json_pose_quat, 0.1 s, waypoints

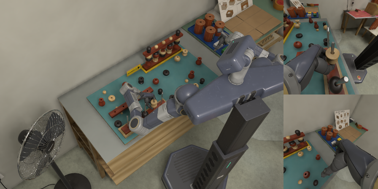R 500 -283 328, 28 29 -91, 71 -71 0, 72, tips 15 -12 123, 15 106 124, 6 43 74, -10 40 66, -22 39 60. L 356 241 91, -57 -17 -80, -34 94 4, 1, tips 15 -36 122, 16 -59 124, 7 -44 65, -10 -42 57, -22 -41 52. Base. Camera -514 718 1650, 52 -24 -82, -40 -92 1
{"right": {"position": [0.500, -0.283, 0.328], "rotation": [0.081, -0.904, -0.375, -0.190], "gripper": 0.072, "thumb": [0.015, -0.012, 0.123], "index": [0.015, 0.106, 0.124], "middle": [0.006, 0.043, 0.074], "ring": [-0.010, 0.040, 0.066], "little": [-0.022, 0.039, 0.060]}, "left": {"position": [0.356, 0.241, 0.091], "rotation": [0.311, 0.171, -0.934, 0.033], "gripper": 0.001, "thumb": [0.015, -0.036, 0.122], "index": [0.016, -0.059, 0.124], "middle": [0.007, -0.044, 0.065], "ring": [-0.010, -0.042, 0.057], "little": [-0.022, -0.041, 0.052]}, "base": [0.000, 0.000, 0.000]}

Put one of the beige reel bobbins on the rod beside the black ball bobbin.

{"right": {"position": [0.500, -0.282, 0.328], "index": [0.016, 0.106, 0.124], "middle": [0.006, 0.043, 0.075], "little": [-0.021, 0.039, 0.060]}, "left": {"position": [0.356, 0.241, 0.075], "rotation": [0.309, 0.171, -0.935, 0.033], "gripper": 0.003, "thumb": [0.015, -0.032, 0.122], "index": [0.017, -0.061, 0.124], "middle": [0.006, -0.045, 0.064], "ring": [-0.010, -0.043, 0.057]}, "base": [0.000, 0.001, 0.000]}
